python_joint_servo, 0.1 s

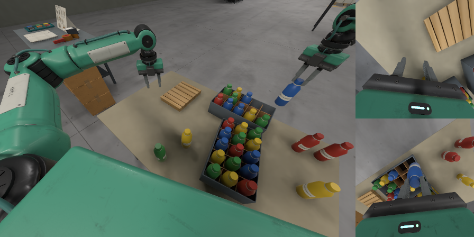R joints 114 39 -112 69 -70 91 -111, 712 -338 292, -1 0 -100, -68 -74 1, 28. L joints 93 55 -85 104 94 -97 77, 577 299 221, 0 0 -100, 47 -88 0, 48. Torso joints 586. Base. Head 18 51. Camera 128 23 590, 59 19 -78, 31 -95 0
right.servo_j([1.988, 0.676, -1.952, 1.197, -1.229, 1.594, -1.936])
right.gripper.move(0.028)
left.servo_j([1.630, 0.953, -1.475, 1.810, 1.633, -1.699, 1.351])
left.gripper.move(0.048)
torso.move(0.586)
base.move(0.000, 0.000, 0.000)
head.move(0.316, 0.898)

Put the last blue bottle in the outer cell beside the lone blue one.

right.servo_j([1.967, 0.565, -1.941, 1.094, -1.207, 1.598, -1.927])
right.gripper.move(0.000)
left.servo_j([1.630, 0.954, -1.474, 1.811, 1.634, -1.700, 1.351])
head.move(0.313, 0.898)
